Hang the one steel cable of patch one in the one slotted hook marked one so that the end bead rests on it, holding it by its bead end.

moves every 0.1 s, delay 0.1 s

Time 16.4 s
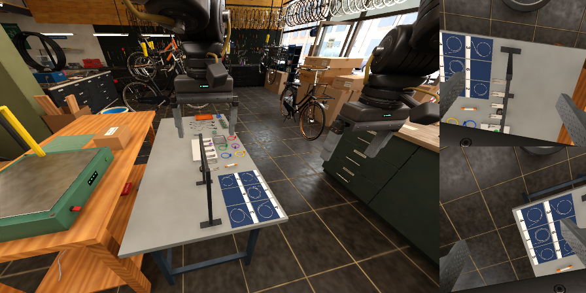C533 R578558323500600500401500489110e616486270 L492546329500600500401500489110e451476267

hold
B504500506
B513500521
R499500502 B524501540
R496501506 L496502506 B532502553
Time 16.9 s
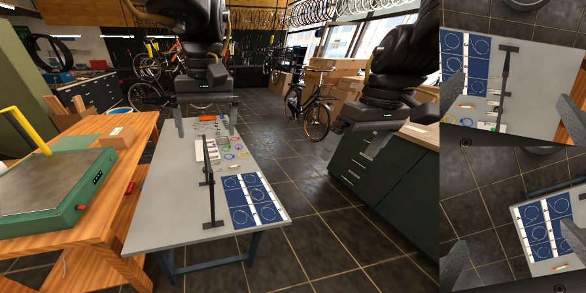C533 R578557323500600501401500489110e616487269 L491545330500600501401500489110e451476268

B536502557
B532501550
B523501536
B510500517
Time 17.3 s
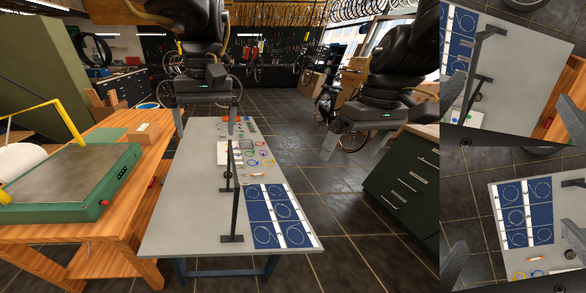C534 R578558322500600499401500489110e617486265 L491547329500600499401500489110e452475264

R504497490 L505496490
hold
R503500498
hold
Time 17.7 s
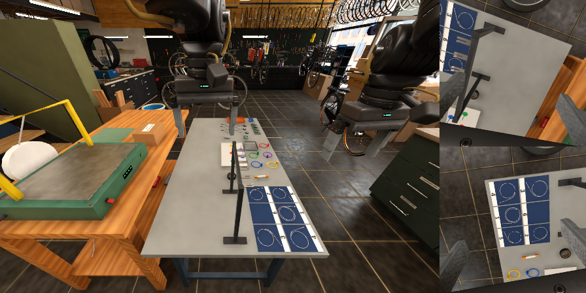C533 R578557323500600501401500489110e615487272 L492545330500600501401500489110e450476268

hold
R498500501
hold
hold
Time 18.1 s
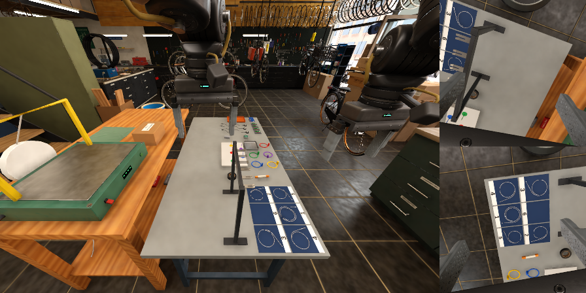C533 R578558322500600500401500489110e616486270 L492546329500600500401500489110e451476266

hold
hold
R504507505504498501492
R510514508508496503484
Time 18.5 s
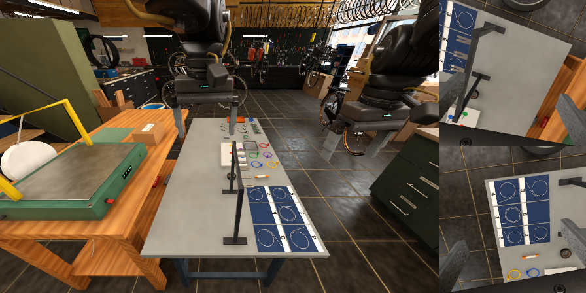C533 R578558323500600500401500489110e616486270 L492546329500600500401500489110e451476267

R520522512514494505500
R526528516518492507490
R530535521523490508500
R530538523526488508493
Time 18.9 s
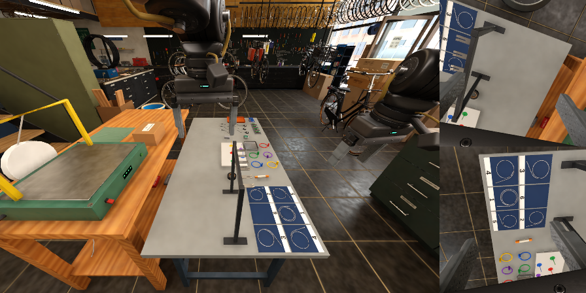C533 R586567328492598519402496480086e629497267 L492546329500600500401500489110e451476267

R530539525528488506500
R529538524528488505492
R526535522527489503500
R521533520525490502500
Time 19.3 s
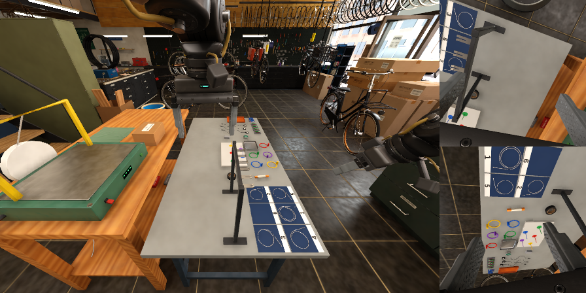C533 R598582337478583550407498462071e651529259 L492546329500600500401500489110e451476267

R519534521525490500492e504629493
R520539523525489498500e491621480
R524546523525490494492e481605469
R523548522523490491500e474588470
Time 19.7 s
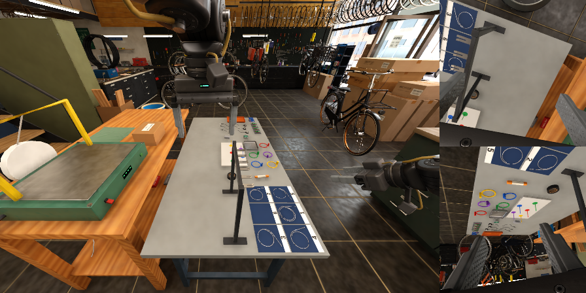C533 R605596346468563571414512450057e655578254 L492546329500600500401500489110e451476267

R518552522519488486492
R511555523512487482500
R503556522503487478492
R496554519494487476500
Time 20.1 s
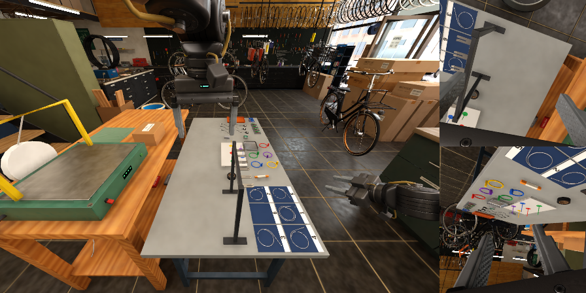C533 R611617355466553578428539442041e646605247 L492546329500600500401500489110e451476267

R492549515487487475493
R490542510483488477500e503475549
R490537506481488479492e493483556
R489532504480489482500e483493560
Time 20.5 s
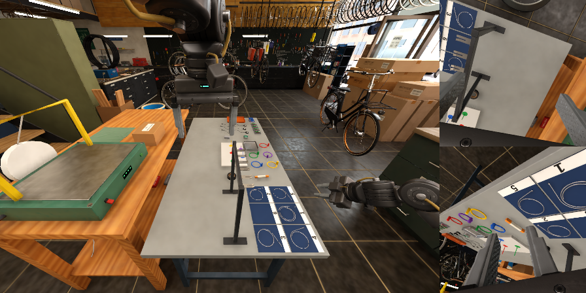C533 R608636360473574561454546424026e647600260 L492546329500600500401500489110e451476267

R488529504480489483492e478493561
R486525504481490486500e481482556
R486521503482491488500e485470550
R488519501483492489500e485464547
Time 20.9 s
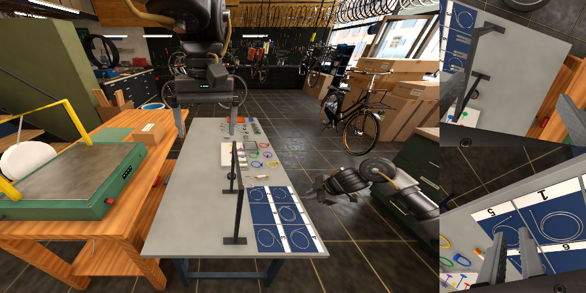C533 R603647362484592536475531409016e640596282 L492546329500600500401500489110e451476267

R487519500482492489500e480463547
R486519500481491489500e471466550
R486517501482491490500e465471548
R489514501485493492500e468478537
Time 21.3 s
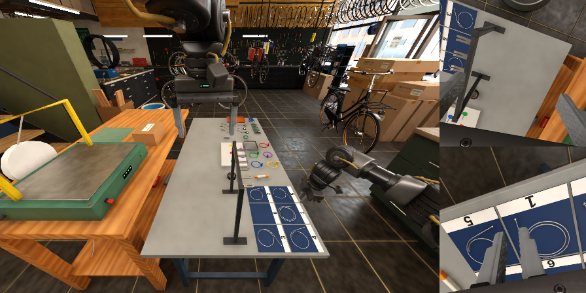C533 R597655363494599512489511401016e632582301 L492546329500600500401500489110e451476267

R493509500490496495500e477487523
Re488496511
hold
hold
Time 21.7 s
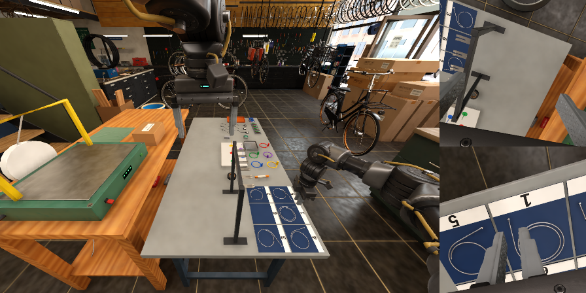C533 R595658363500600500494500400016e623576312 L492546329500600500401500489110e451476267

hold
R503507502e499498502
R505514504e498498502
R506522504500501500500e496500503
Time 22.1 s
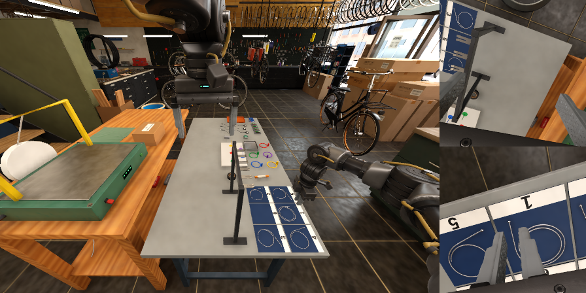C533 R596660363500600500494500400016e623576312 L492546329500600500401500489110e451476267

R504525502500502500500e495504503
R503523501e496506501
R501517500e497505501
R500510500e499504499
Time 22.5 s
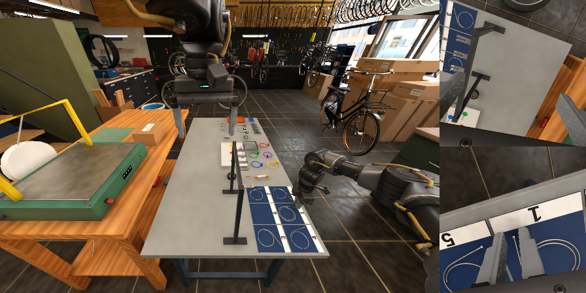C533 R597669364500600499493499400016e620577314 L492546329500600500401500489110e451476267

R499506500
R500503500
hold
hold
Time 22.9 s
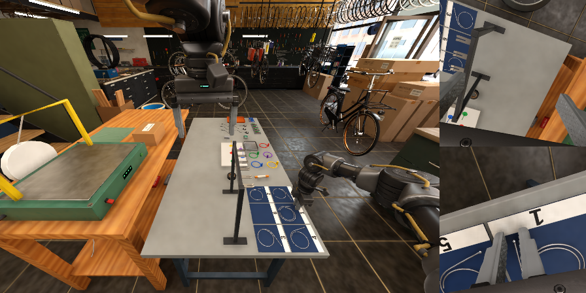C533 R597670365500600500493500400016e620578314 L492546329500600500401500489110e451476267

R500502500500500500484
hold
hold
hold
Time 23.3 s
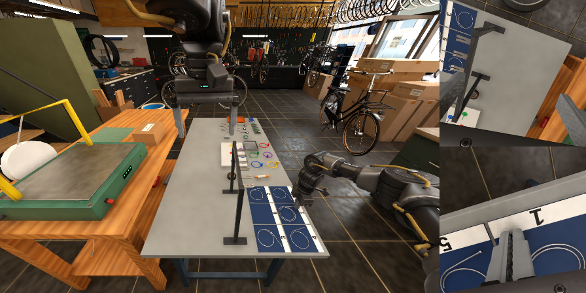C533 R597670364500600500493500400003e620578314 L492546329500600500401500489110e451476267

hold
hold
R499494499
R497485499
R493470500e504478501
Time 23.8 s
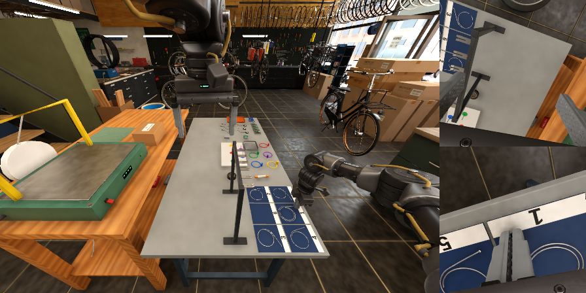C533 R597669364500600500493500400002e620578314 L492546329500600500401500489110e451476267

R489459498e503464504
R484447494500498500500e503450505
R481441490499495500500e501444502
R478439488499487500500e499442500
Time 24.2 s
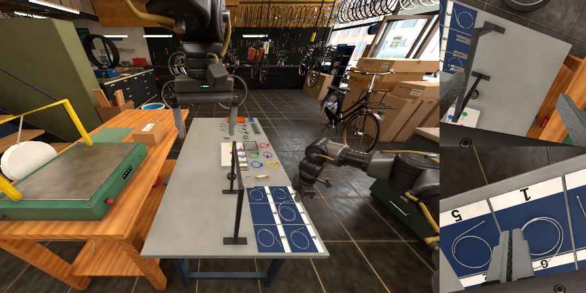C533 R592653363500600501494501400002e622566314 L492546329500600500401500489110e451476267

R476442486499478500500e493442500
R475448485499470499500e492447498
R475453485500465498500e488450498
R476460485501463497500e487459498
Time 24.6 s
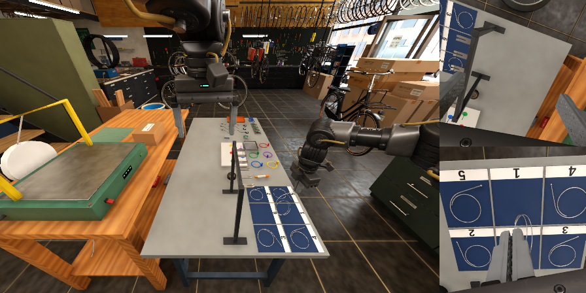C533 R583631358501600501525500403002e621544314 L492546329500600500401500489110e451476267

R477465486502462495500e487466498
R478469487504462494500e488473498
R479472488506462493500
R480475488507462493500
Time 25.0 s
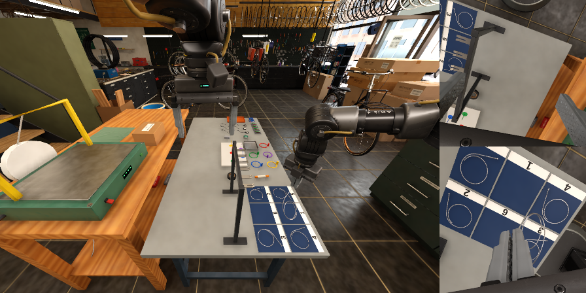C533 R574617352506600507570501428002e616529313 L492546329500600500401500489110e451476267

R480476488509462493500
R480478488511463495500
R480480488512462496500e506485488
R480481488513463498500e512490486
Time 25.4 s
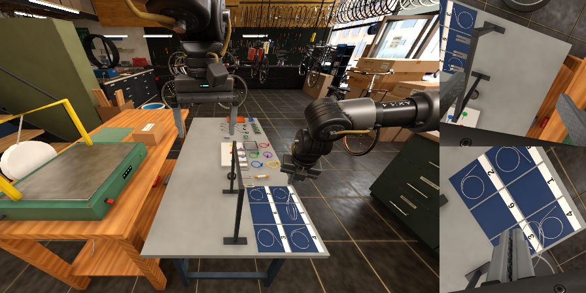C533 R566608348507597524596500473002e615522311 L492546329500600500401500489110e451476267

R480482488514463500500e518495483
R480483488515463502500
R480484488515463504500
R481485488515464506500
